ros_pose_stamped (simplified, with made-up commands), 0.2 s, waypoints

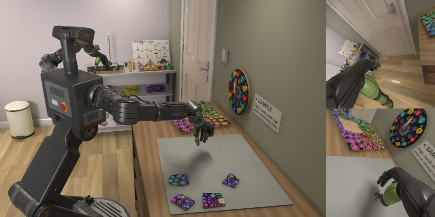R 280 -579 80, 0 1 -100, 100 1 0, 25, tips 15 27 124, 23 67 125, 6 67 125, -10 40 66, -21 39 60. L 411 269 235, 0 0 -100, -100 0 0, 96, tips 15 12 123, 21 -106 124, 4 -106 125, -13 -107 122, -28 -104 102. Base. Camera -719 -1185 748, 70 59 -40, 64 -77 0
right_pose: {position: {x: 0.2797, y: -0.5790, z: 0.0802}, orientation: {x: -0.704, y: -0.710, z: -0.002, w: 0.002}}
right_gripper: {position: 0.0246}
right_thumb: {thumb_x: 0.0150, thumb_y: 0.0271, thumb_z: 0.1244}
right_index: {index_x: 0.0233, index_y: 0.0667, index_z: 0.1252}
right_middle: {middle_x: 0.0063, middle_y: 0.0665, middle_z: 0.1252}
right_ring: {ring_x: -0.0097, ring_y: 0.0398, ring_z: 0.0655}
right_little: {little_x: -0.0213, little_y: 0.0392, little_z: 0.0596}
left_pose: {position: {x: 0.4114, y: 0.2687, z: 0.2351}, orientation: {x: 0.707, y: -0.707, z: 0.000, w: 0.001}}
left_gripper: {position: 0.0960}
left_thumb: {thumb_x: 0.0151, thumb_y: 0.0120, thumb_z: 0.1231}
left_index: {index_x: 0.0211, index_y: -0.1057, index_z: 0.1242}
left_middle: {middle_x: 0.0040, middle_y: -0.1062, middle_z: 0.1253}
left_ring: {ring_x: -0.0125, ring_y: -0.1069, ring_z: 0.1215}
left_little: {little_x: -0.0281, little_y: -0.1044, little_z: 0.1022}
base: {forward: 0.0000, left: 0.0000, turn_left: 0.000}

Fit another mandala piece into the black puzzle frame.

right_pose: {position: {x: 0.2347, y: -0.6228, z: 0.0803}, orientation: {x: -0.752, y: -0.659, z: 0.003, w: 0.003}}
right_gripper: {position: 0.0248}
right_thumb: {thumb_x: 0.0149, thumb_y: 0.0271, thumb_z: 0.1244}
right_middle: {middle_x: 0.0063, middle_y: 0.0670, middle_z: 0.1252}
right_ring: {ring_x: -0.0097, ring_y: 0.0398, ring_z: 0.0656}
right_little: {little_x: -0.0211, little_y: 0.0392, little_z: 0.0597}
left_pose: {position: {x: 0.4111, y: 0.2687, z: 0.2351}, orientation: {x: 0.707, y: -0.707, z: 0.000, w: 0.001}}
base: {forward: 0.0000, left: -0.0001, turn_left: 0.000}
